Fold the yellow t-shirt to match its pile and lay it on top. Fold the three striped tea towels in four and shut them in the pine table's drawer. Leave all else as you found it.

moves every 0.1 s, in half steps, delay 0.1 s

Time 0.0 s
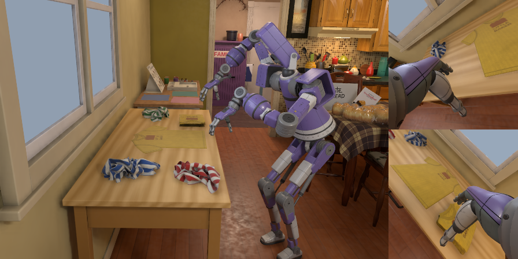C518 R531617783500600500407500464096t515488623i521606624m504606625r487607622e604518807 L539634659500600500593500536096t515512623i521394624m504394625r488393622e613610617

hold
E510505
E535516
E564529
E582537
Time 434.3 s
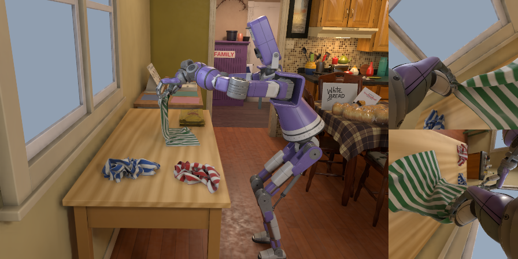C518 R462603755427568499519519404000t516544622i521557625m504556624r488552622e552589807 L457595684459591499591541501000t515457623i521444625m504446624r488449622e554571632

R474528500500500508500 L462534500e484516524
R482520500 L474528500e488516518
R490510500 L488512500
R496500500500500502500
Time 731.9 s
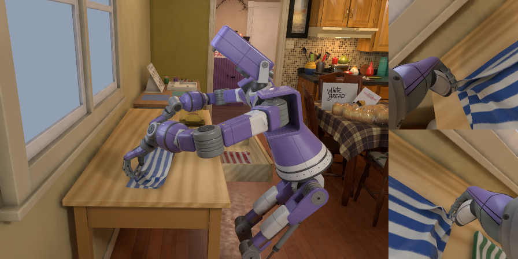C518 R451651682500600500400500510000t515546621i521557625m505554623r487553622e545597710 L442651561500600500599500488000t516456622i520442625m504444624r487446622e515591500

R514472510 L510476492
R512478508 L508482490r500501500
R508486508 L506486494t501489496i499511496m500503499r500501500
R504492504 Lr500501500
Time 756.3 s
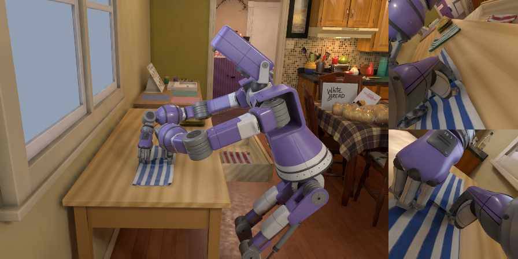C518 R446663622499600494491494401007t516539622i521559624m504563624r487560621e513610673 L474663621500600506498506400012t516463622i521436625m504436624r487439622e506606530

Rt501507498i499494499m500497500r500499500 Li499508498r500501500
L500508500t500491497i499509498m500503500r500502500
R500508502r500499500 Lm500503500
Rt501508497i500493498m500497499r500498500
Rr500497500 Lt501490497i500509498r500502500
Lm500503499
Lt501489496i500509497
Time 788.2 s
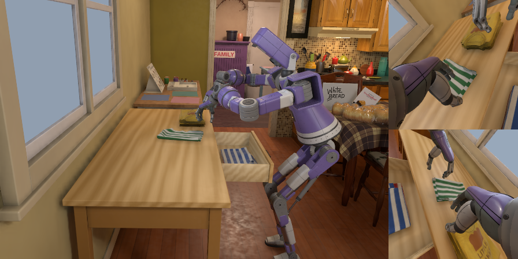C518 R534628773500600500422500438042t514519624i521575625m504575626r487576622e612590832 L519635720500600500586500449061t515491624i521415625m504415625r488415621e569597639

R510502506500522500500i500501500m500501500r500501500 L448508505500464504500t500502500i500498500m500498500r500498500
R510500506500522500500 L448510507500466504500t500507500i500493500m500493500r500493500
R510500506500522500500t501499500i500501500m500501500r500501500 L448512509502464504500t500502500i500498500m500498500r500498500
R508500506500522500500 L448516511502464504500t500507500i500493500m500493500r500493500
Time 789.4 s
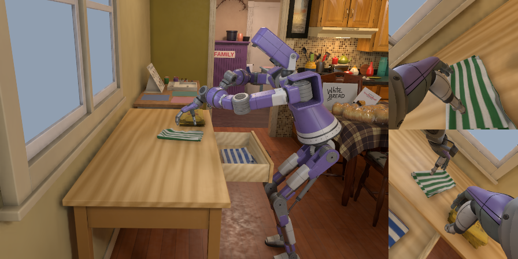C518 R538628775499600500404499473046t515516624i521578625m504577626r487578622e616588833 L492643726495600500599505510093t515508624i521399626m504399626r487399622e566598668

hold
L494508502i500499500m500499500r500499500
L486516504500502500500t500502500i500498500m500498500r500498500e500496512
L480528508500504500500e500492520
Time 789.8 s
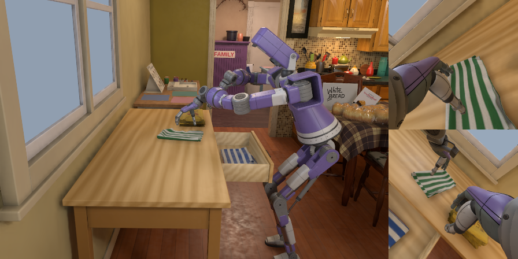C518 R538628775500600500404499472046t515516624i521578625m504577626r487578622e616588833 L491644726495600499599505510094t515508624i522398626m504399626r487398622e566598670

L476532508i499499500m500498500r500498500e502492526
L480538508500504502500e503502528
L484544506500504502500e508510524
L490548504500504500500
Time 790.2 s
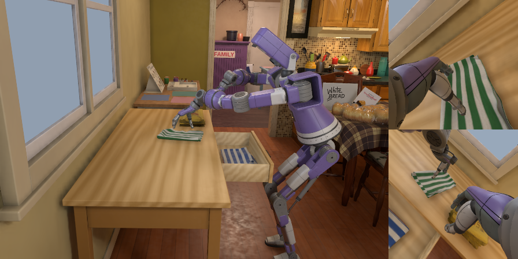C518 R538628775499600500404499472046t515516624i521578625m504577626r487578622e616588833 L486651727494600499600506507096t515509624i521397625m504397626r487396622e566598675

L494546500
L498538502500502500500t500501500
L498528500
L498514500
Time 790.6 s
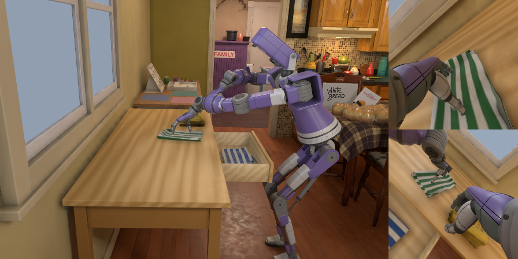C518 R538628775500600500404500472046t515516624i521578625m504577626r487578622e616588833 L485659728495600499600505506096t515509624i521397625m504397626r487396622e568601679

hold
hold
hold
L500502500
L500504500
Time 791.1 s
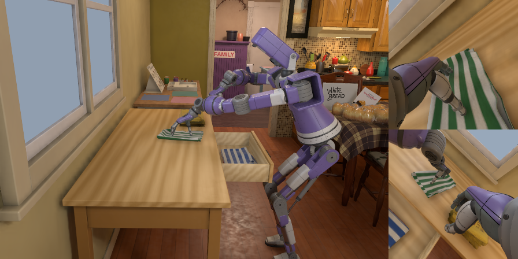C518 R538628775500600500404499472046t515516624i521578625m504577626r487578622e616588833 L485661727495600499600505506096t515510624i521397625m504397626r487396622e568601679

L500506500
L500504500
L500504500
L500504500
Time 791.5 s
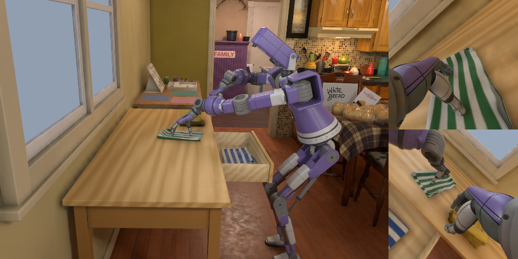C518 R538628775500600500404500472046t515516624i521578625m504577626r487578622e616588833 L485661727495600499600505506096t515510624i521397625m504397626r487396622e568601680

L502506500500504500500
L504506498500508500500
L508506494500512500500t501499500
L512506492500518500500
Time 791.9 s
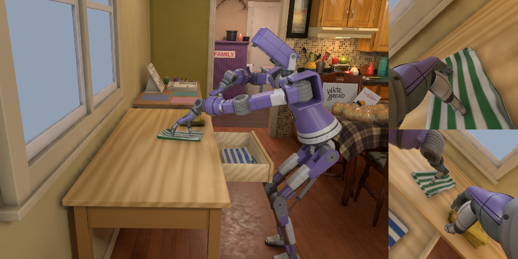C518 R538628775499600500404499472046t515516624i521578625m504577626r487578622e616588833 L486662727495600500600505501096t516510624i521397625m504397626r487396622e568602677

L514506490500522502500
L514506490500524502500t498501500
L514506490500524500500
L514506490500524500500t497501500
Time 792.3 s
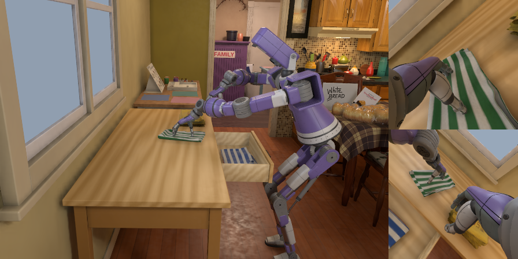C518 R538628775499600500404499472046t515516624i521578625m504577626r487578622e616588833 L489662726495600501599505485096t517509624i521397625m504397626r487396622e567604668

L514506490500524502500
L516506488500524502500t497501500
L516506488500524500500
L514508488500524500500
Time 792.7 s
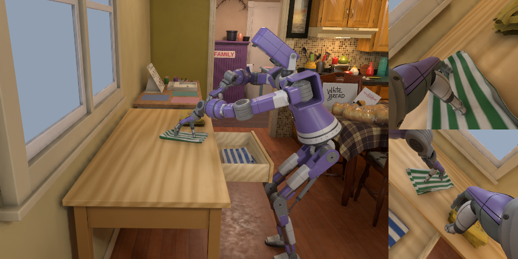C518 R538628775499600500404499472046t515516624i521578625m504577626r487578622e616588833 L492662724495600501595505469096t516510624i521397625m504397626r487396622e568605660

L514506490500524502500t497501500
L514506490500524502500
L514506490500524500500
L514506490500524500500
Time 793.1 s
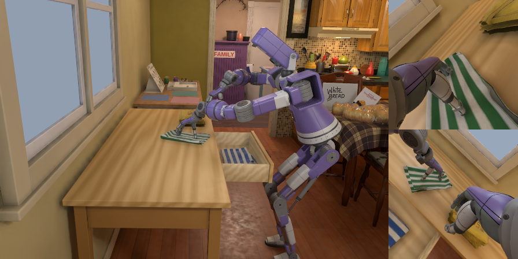C518 R538628775499600500404499472046t515516624i521578625m504577626r487578622e616588833 L495662723495600502588505454096t514510624i521397625m504397626r487396622e568605655

L512506488502522502500
L512506490502524502500
L514506488500524500500
L514506490500524500500t500500499
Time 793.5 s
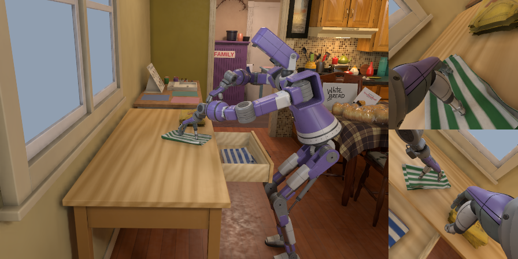C518 R538628775499600500404499472046t515516624i521578625m504577626r487578622e616588833 L497662722496600503581505441096t514510624i521397625m504397626r487396622e569605651

L512506490500522502500
L512506490500524502500
L514506490502524500500
L514506488502524500500t500501500
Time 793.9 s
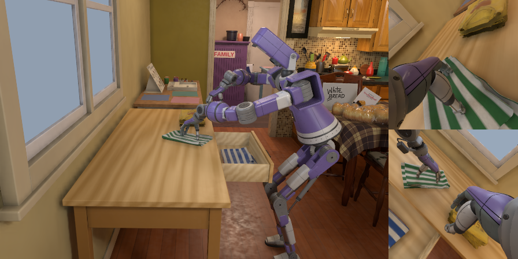C518 R538628775499600500404499472046t515516624i521578625m504577626r487578622e616588833 L500662720496600504569505428096t514508623i521397625m504397626r487396622e569605648

L514506488500524500500
L512506490500524500500t501500500
L512506492500522500500t501498501
L514506490502522502500
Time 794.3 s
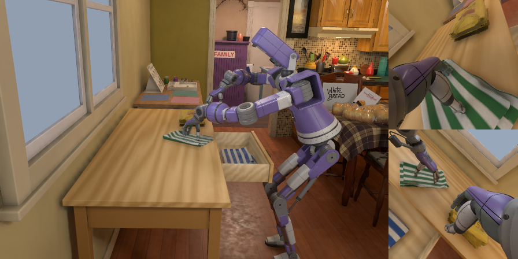C518 R538628775499600500404499472046t515516624i521578625m504577626r487578622e616588833 L503662718497600504556505417095t516507624i521397625m504397626r487396622e570606646

L514508490502524500500t500499500
L514508488500524500500
L514508490500524500500
L514508490500524500500
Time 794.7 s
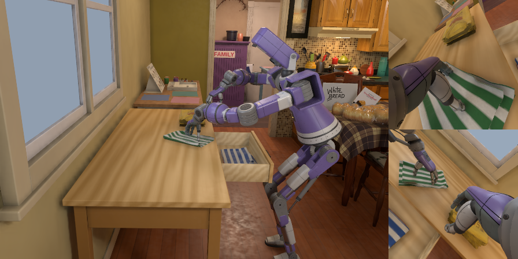C518 R538628775499600500404499472046t515516624i521578625m504577626r487578622e616588833 L506662717497600504542505409092t516503624i521397625m504397626r487396622e571606645

L512506490502524500500
L512506490502524500500
L512506490502522500500
L510506492500516500500
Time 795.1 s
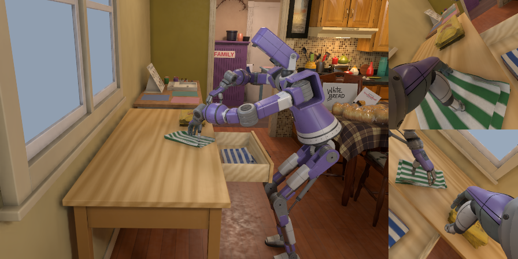C518 R538628775499600500404499472046t515516624i521578625m504577626r487578622e616588833 L508662716498600505527505404092t516504624i521397625m504397626r487396622e571607645

L506506496500510500500
hold
L502506498
hold
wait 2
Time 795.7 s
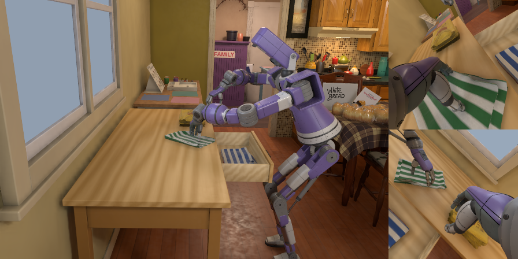C518 R538628775499600500404499472046t515516624i521578625m504577626r487578622e616588833 L509662715498600505522505403092t515504624i521397625m504397626r487396622e571607645

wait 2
Lt501502500
hold
Lt502502500
hold
L500500500500500500500
L500496498500498500500
L498490496502494500500
L496480496500486500500t500502500
L492468496500480498500t499504500
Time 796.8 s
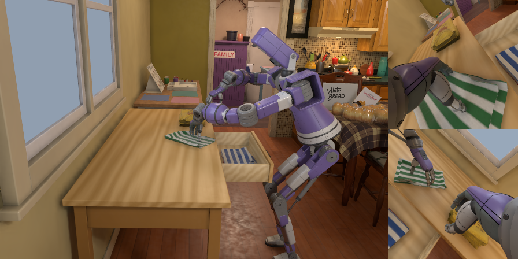C518 R538628775500600500404500472046t515516624i521578625m504577626r487578622e616588833 L509661715498600505524505403094t517506624i521397625m504397626r487396622e571607645

L488472496498474498500t498504500
L484486494498468498500
L484496494498466498500
L482498492500466500500
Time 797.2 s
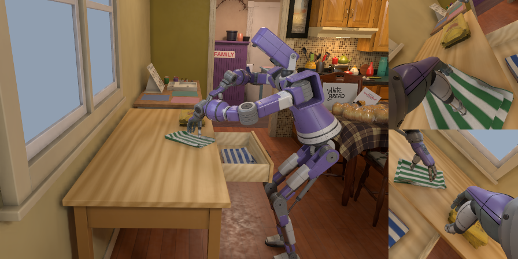C518 R538628775499600500404499472046t515516624i521578625m504577626r487578622e616588833 L507656714499600503541503409096t515510624i521397625m504397626r487396622e571604642

L480498492500466500500
L480498492498466500500
L480498494498466500500e494486502
L480500496498466498500
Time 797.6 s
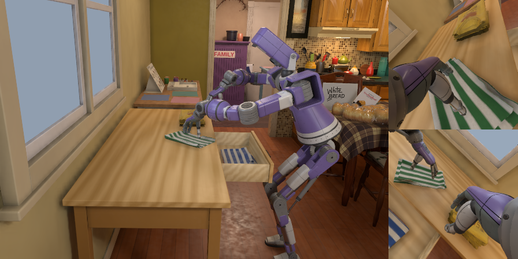C518 R538628775500600500404500472046t515516624i521578625m504577626r487578622e616588833 L502656712499600502565502424096t515510624i521397625m504397626r487396622e570602641

L482508498500466498500
L484520498500468500500
L490528500500476500500
L492528500498484500500
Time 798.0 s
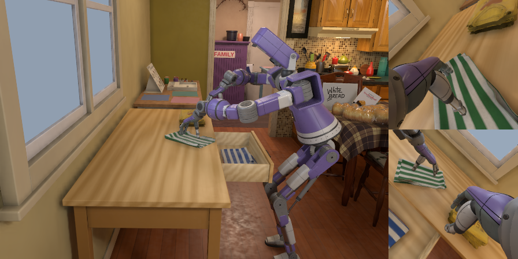C518 R538628775500600500404500472046t515516624i521578625m504577626r487578622e616588833 L499658711499600501580502440096t515510624i521397625m504397626r487396622e570603643

L496522500498490500500
L498510500500496500500
hold
hold
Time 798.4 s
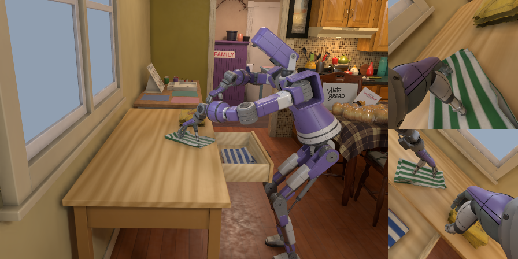C518 R538628775500600500404500472046t515516624i521578625m504577626r487578622e616588833 L498662711499600501584501445096t515510624i521397625m504397626r487396622e570604644

hold
L500502500
L500504500
L500506500
L500506500
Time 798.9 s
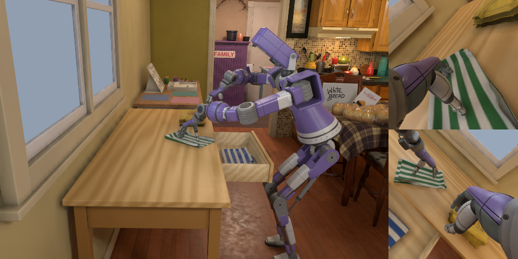C518 R538628775500600500404499472046t515516624i521578625m504577626r487578622e616588833 L498662711499600501584501445096t515510624i521397625m504396626r487396622e570605644

L500508500
hold
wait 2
L502508500500502498500t500498501
L504508500500506498500m501499500
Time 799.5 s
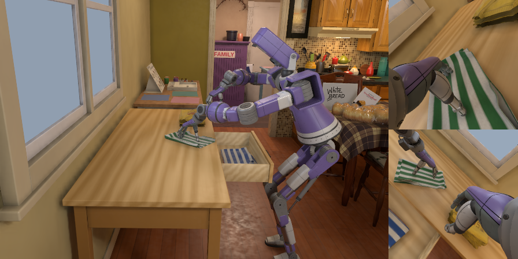C518 R538628775499600500404499472046t515516624i521578625m504577626r487578622e616588833 L498662712499600501584502445096t515511623i521397625m504397625r487396622e570605644

L506506502498510498500
L510508504498516498500
L510508504500518498500
L510506504500520498500m501500500
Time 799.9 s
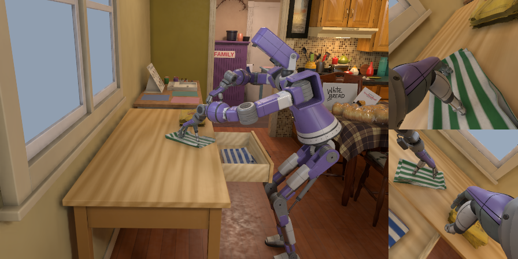C518 R538628775500600500404499472046t515516624i521578625m504577626r487578622e616588833 L499662712499600501579501438096t515510624i521397625m504396625r487396622e570605644

L510508502500520498500
L512508504500520500500
L512506504500518500500m501501500
L512506504500518498500
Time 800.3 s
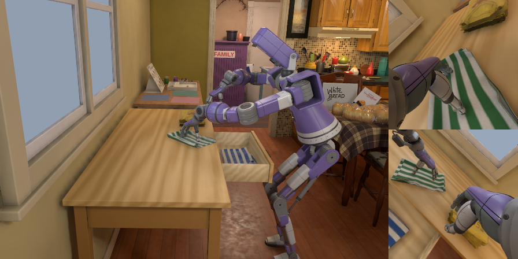C518 R538628775499600500404499472046t515516624i521578625m504577626r487578622e616588833 L501662713499600501570502429096t515509624i521397625m504395625r487396622e570605644

L510508502500520498500t501501500
L510508504500520500500
L510508504500520500500
L512508504500520498500m500501501
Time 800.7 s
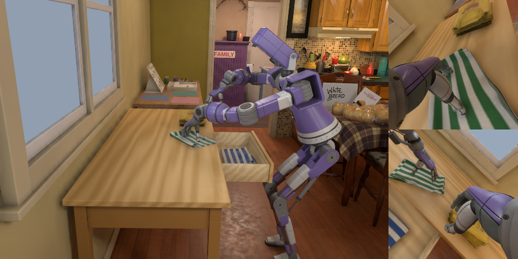C518 R538628775499600500404499472046t515516624i521578625m504577626r487578622e616588833 L502662714499600501561501421096t515509624i521397625m504396625r487396622e570605644

L512508502500520498500
L510508502500518498500
L510508504500518498500
L512508504498520498500
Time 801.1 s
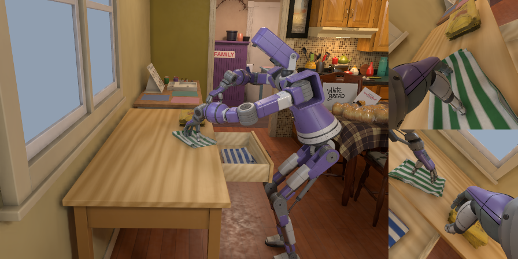C518 R538628775499600500404499472046t515516624i521578625m504577626r487578622e616588833 L504662715500600501549501413096t515510624i521397625m503396625r487396622e570606646

L512508504498520500500t501501500
L512508504500520500500m502501501
L512506504500520498500
L510506504498520498500
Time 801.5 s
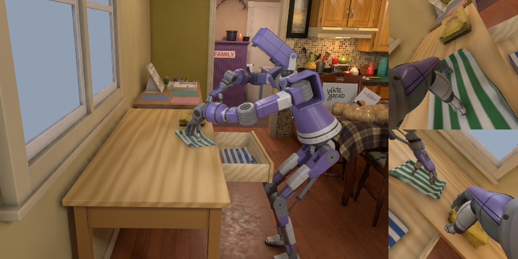C518 R538628775499600500404499472046t515516624i521578625m504577626r487578622e616588833 L506662716499600502537502407096t516510624i521397625m504397626r487396622e570607647

L510508504498520498500
L512508504498520498500t499500500
L512506502498520498500t499499500m501500500
L512506504498520498500
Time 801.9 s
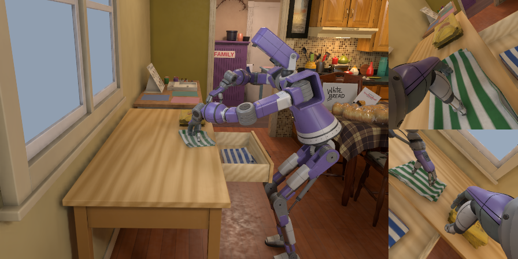C518 R538628775499600500404499472046t515516624i521578625m504577626r487578622e616588833 L507662717500600501527501404096t516511624i521397625m504397626r487396622e570607649

L508508504500518498500
L508506502500514498500m501500500
Lt499499500
L504506500498504498500
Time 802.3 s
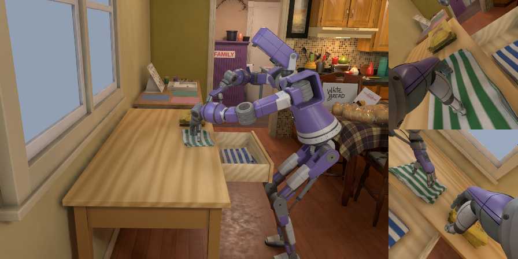C518 R538628775499600500404499472046t515516624i521578625m504577626r487578622e616588833 L509662717500600502514502401096t516510623i521397625m504396625r487396622e569607651

hold
Lt499498500
Lt499496501i500501500m501502500r500502500
R496502496 L500496500498498500500t499496500i501500500m501501500r500501500
R488504488 L500482496498494500500t500494501i500501500m501503500r500502500
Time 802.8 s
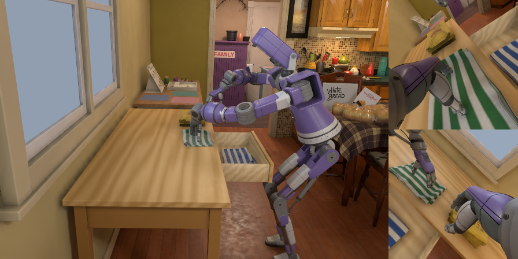C518 R538628775499600500404499472046t515516624i521578625m504577626r487578622e616588833 L509662717500600501514501401096t515509623i521398625m504397625r487397622e569606651

R474506476 L494466492500488500500t500495501i500501500m500503500
R461510461 L490454484500480500500t501499501m499501500r500500499
R451512453t500499500i500501500m500501500r501501500 L486456478502470500500t500497501i500501500m499501500r500505500
R447512453 L484468474502464500500t500499500i500501500m499501500r500501500
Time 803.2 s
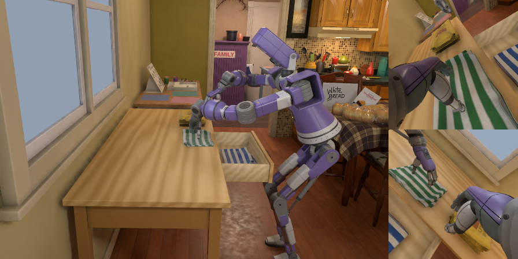C518 R532630769500600500404500472046t515516624i521578625m504577626r487578622e606594828 L508655715500600501525501403091t515505624i521399625m504399625r487398621e569604645

R445512455500498502500t500498500m500502500r500502500 L483478472502462502500i500504500r500505500
R443514455t500499500m500501500r500501500 L481482472500462502500t500496501i500504501m500502501r500505500
R443514455500498504500t500498500i500501500m500501500r500502500 L481486470500462500500t500498500i500503500m500503500r500503500e505484470
R443514455500498504500t500500501r500501500 L479488470502462500500t500496500i500505500m500505500r500504500
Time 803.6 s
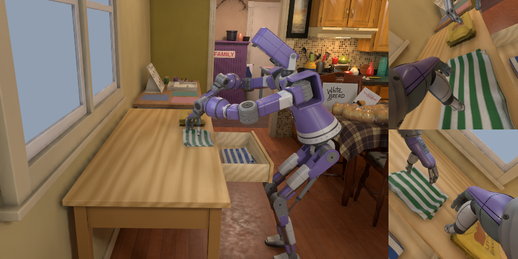C518 R521632760499600500404499471049t515515624i521578625m504579626r488579622e594600819 L504650709499600502550502413085t515502625i521403626m504401626r487404621e571601638

R443516457t500499500i500502500m500501500r500501500 L479492470502462500500t500499500i500503500r500505500
R443520459498498502500i500501500 L479494472500462502500t500498500i500504500m500505500
R445524461500498504500t500499500i500501500m500501500r500501500 L478498476500462502500t500497500i500504500m500505500r500505500
R445530461500498504500 L478502478500462502500m500505500r500504500
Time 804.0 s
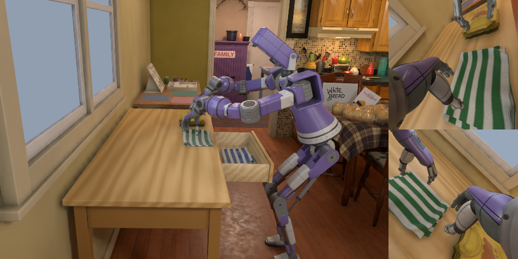C518 R509636751498600499405498470051t515514624i521580625m504580626r488580622e585603809 L499649703498600502571503430077t515499625i521407626m504406625r487409621e572600634

R447536463t500499500i500501500m500501500e467510455 L480506480502464500500i500504500m500505500r500505500
R449540467500498502500 L478508480500464500500t500497500i500504500m500505500
R449544467t500499500r500501500 L478510482500464502500t500493500i500504500m500505500r500504500
R453548469498498502500 L478512484500464502500t500497500i500504500m500505500r500504500
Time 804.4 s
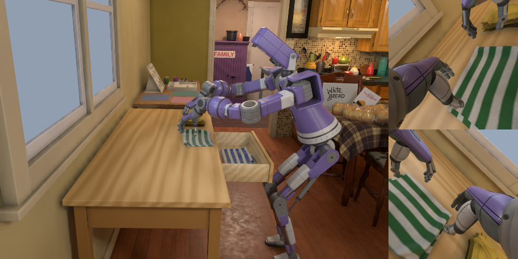C518 R498643744497600499405497469053t515513624i521581625m504581626r488581622e578606799 L495650699497600501587503451068t515495625i521413626m504413625r488414621e572601635

R460544473 L482514488500470502500t500498500i500504500m500505500
R468536481 L484510492500476502500t500498500i500504500m500504500e496500510
R482522490 L492508494500486500500
R492508496500500502500 L496502498500494500500
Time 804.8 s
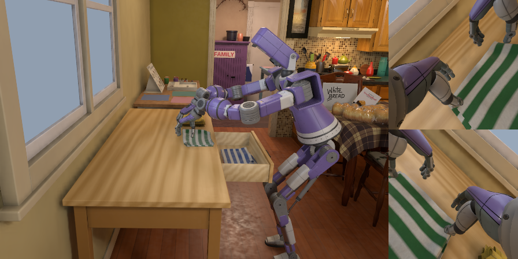C518 R490652739496600498405496468054t515512625i521581625m504581626r488582622e575608792 L491652697495600501595505469059t515491625i521417626m504418625r488418621e571601637

Lt500498500
R500500500 Lt500501500
Lt500496500i500503500m500502500
R502512500 L500512500t500501500i501500500m500501500
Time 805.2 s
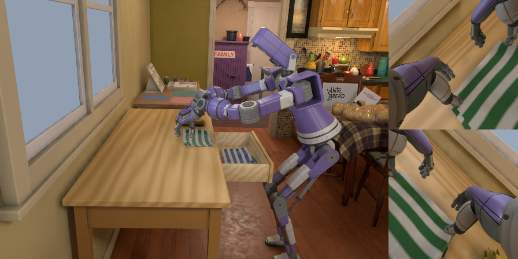C518 R490652738496600498405495468054t515512625i521581625m504581626r488582622e575609792 L491652696495600501595505470057t515490625i521418626m504419625r488418621e571601637

R502530500502500498500 L500532498500500498500t500494500i500503500m500502500
R500546500502500496500 L502546498500500496500t500499500i500499500m500499500
R498550498 L502550500498500496500
R500540498500500498500 L502540500
